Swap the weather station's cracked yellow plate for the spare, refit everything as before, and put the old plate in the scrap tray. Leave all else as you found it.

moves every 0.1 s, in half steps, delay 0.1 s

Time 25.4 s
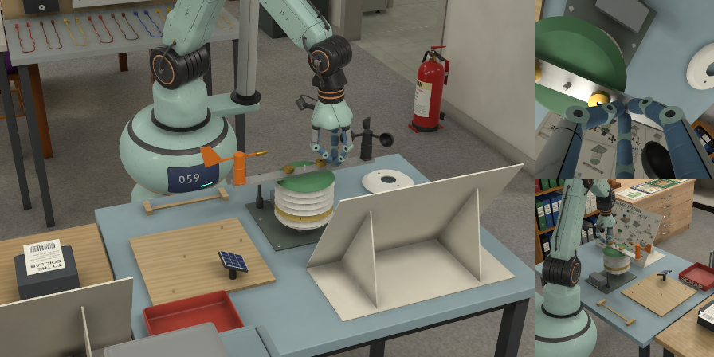C529 R538697627507600502595493532007t500491645i511506647m489506647e477587670

R453502511t500495503
R454498499t500499501
R458498483
R464496469t500501499m500496499
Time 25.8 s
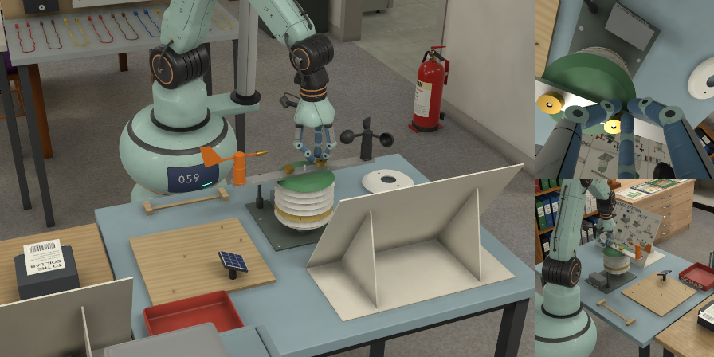C529 R529697629507600503595493532011t500487647i511506647m491512647e471584673

R477486455m496492499
R491482446m491493502
R511500451
R526516459m499500501
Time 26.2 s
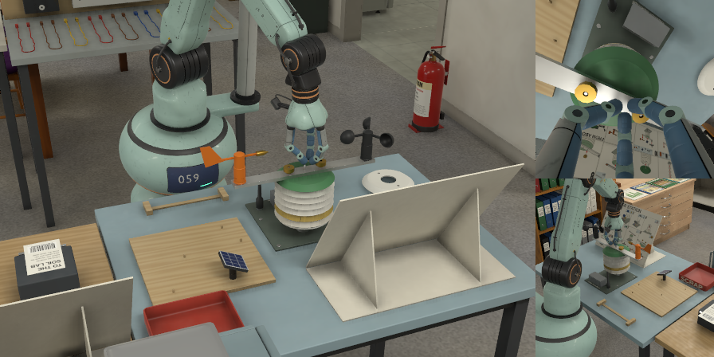C529 R525694620507600503595492532008t500488646i511506647m490505646e469584671

R539516475m500501501
R547508489
R551504504m500501500
R549504513i503507503
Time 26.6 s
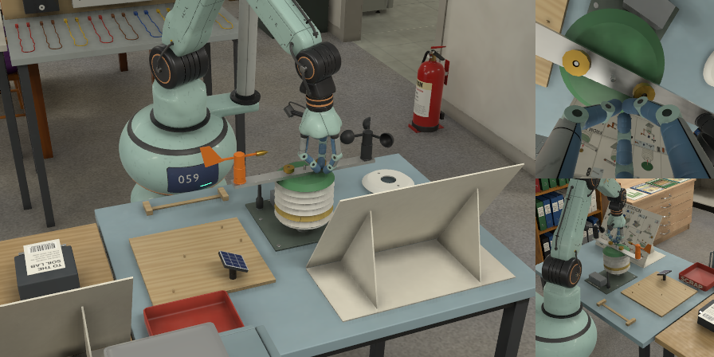C529 R534697615506600503595493532006t500488646i508501644m489506647e475589665

R530502510i503505502
R509500504i501501501
hold
hold
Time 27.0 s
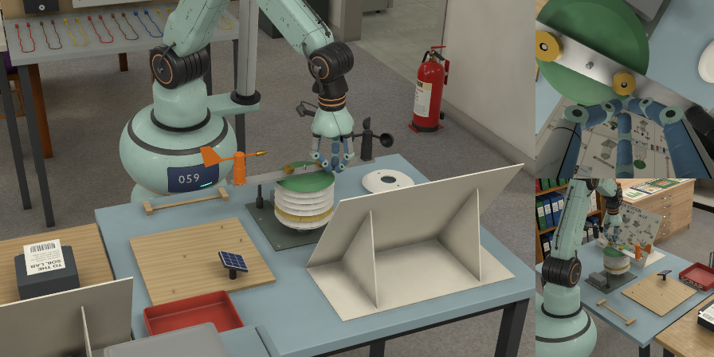C529 R539697617506600503595493532009t500488646i511507647m489506647e479591665

hold
R504500522
R506500544
R500500550
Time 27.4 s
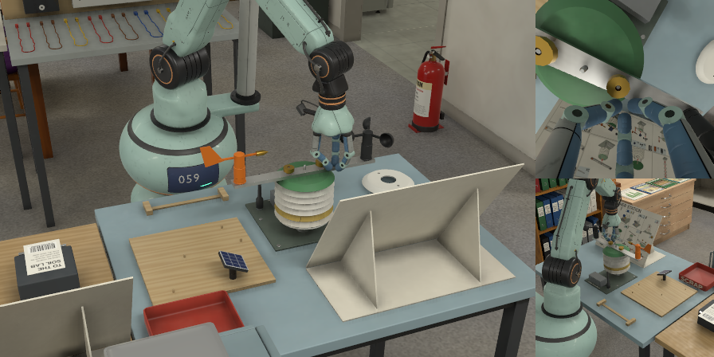C529 R540697620507600503595493532009t500488646i511506647m489506647e478590666

R488500547
R472502539
R460502526t500495503
R453502511t500495503
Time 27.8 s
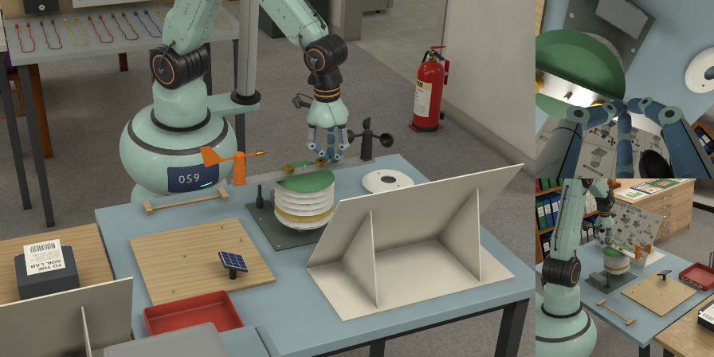C529 R536697629507600503595493532008t500489646i511506647m489506647e475586671

R454500499t500499501
R460498482
R466496468t500501499m499497500
R476488453m496495500
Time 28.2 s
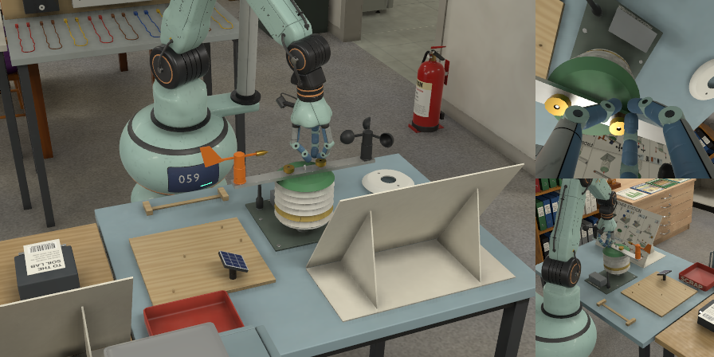C529 R527697628507600503594492532011t500487647i511506647m496514645e470583673

R491482446m492495503
R511498451m492497503
R525516457i499500499m497498501
R538518473
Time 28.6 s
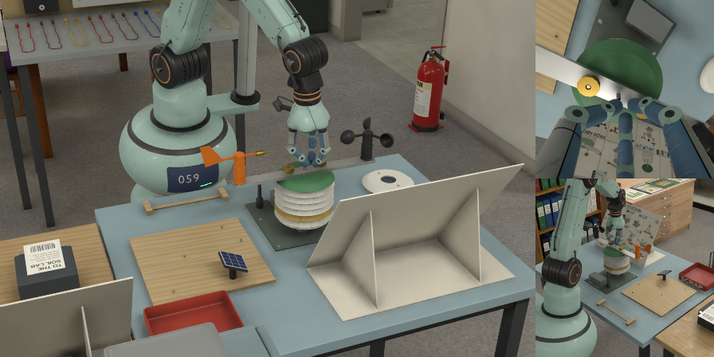C529 R527695618507600503595493532009t500488646i511506647m489506647e470585669

R547510489
R550504507i501505502
R546504522i503507503
R535502536i505507504
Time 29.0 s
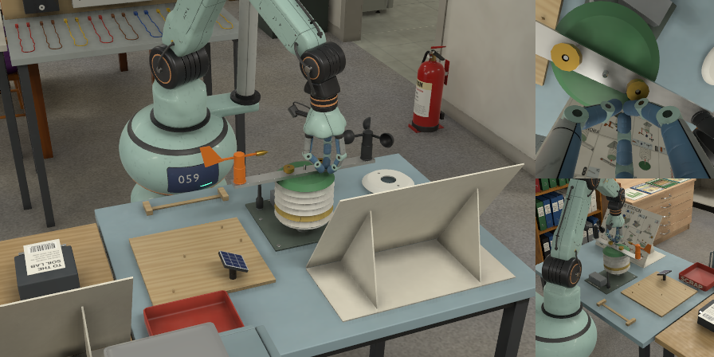C529 R536697616506600503595493532007t500488646i509504645m489506647e476590665

R522500540i501502501
R504500545
R488500547i500498499
R470500542
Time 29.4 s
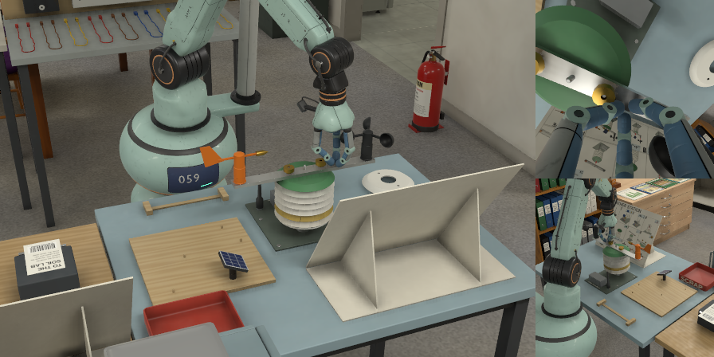C529 R540697625507600503595493532007t500492645i511508647m489506647e478588668

R458502528t500494503
R453502511t500494503
R455500496t500499501
R460498482t500501500
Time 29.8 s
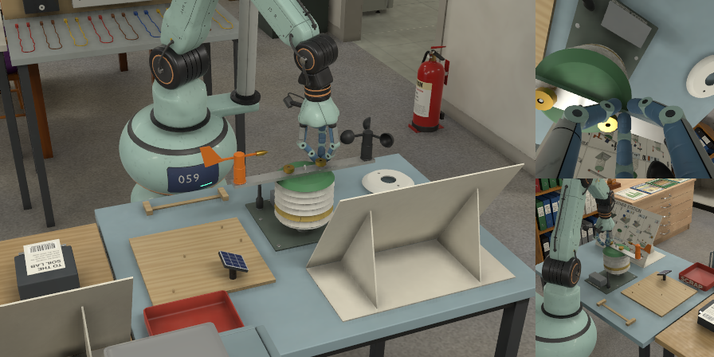C529 R531697630507600503595493532010t500486647i511506646m489507647e472584672

R464496469m500496499
R474486453t500501499m496492500
R489482447m490492502
R511500449m492497502
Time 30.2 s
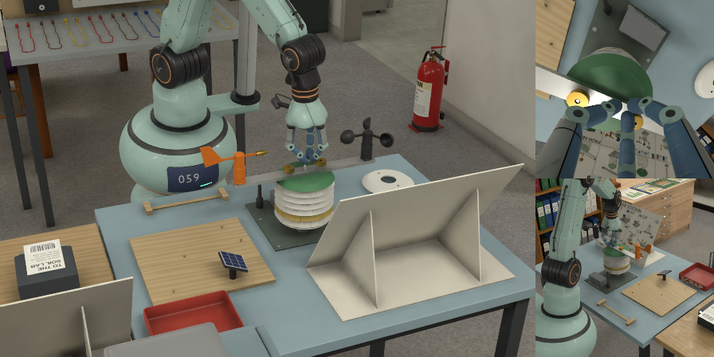C529 R525695623507600503594492532007t500488647i511506646m492506645e469584672

R528516459m498500501
R540516474m500502501
R547508489
R548504507i501505502m501501500
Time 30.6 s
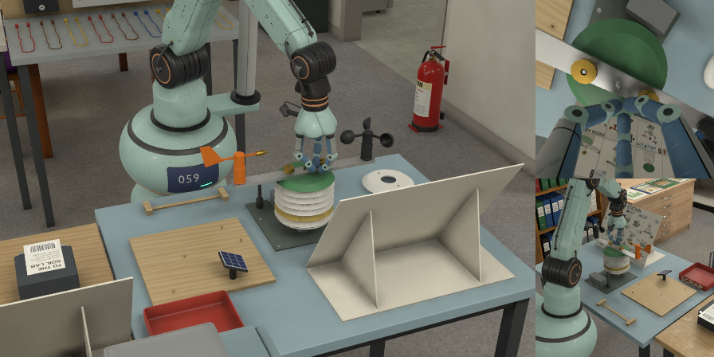C529 R531697615506600503595493532007t500488646i510499644m489506647e474588666

R546504522i503507504
R535504536i504508504
R522500542i501503501
R504498545
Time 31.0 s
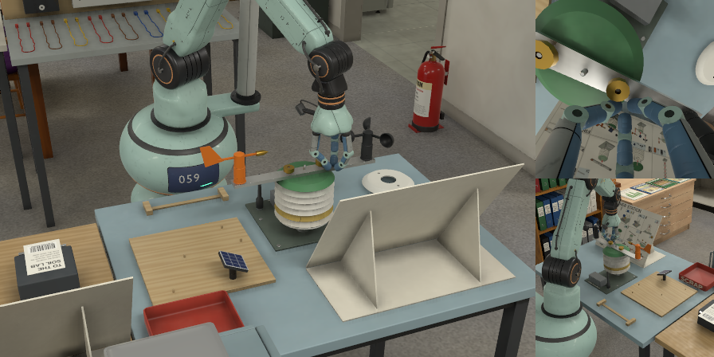C529 R539697621506600503595493532009t500488646i511507647m489506647e478590666

R486500547
R470500542t500496502i500499500
R458502528t500494503
R451502512t500493503
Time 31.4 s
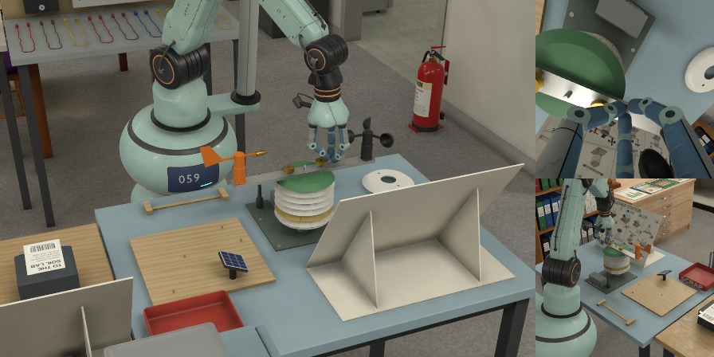C529 R536697629506600503595493532008t500490646i511507647m489506647e475586671

R454500499t500498501
R460498482t500501500
R466496468
R474488453m497494500
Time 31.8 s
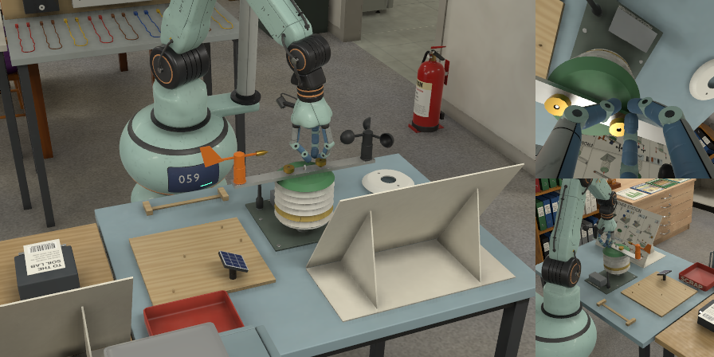C529 R527697628507600503594493532011t500487647i511506647m496515645e470584673

R489482445m491494503
R511500449m491498503
R528516459m496498501
R539516475m499499500
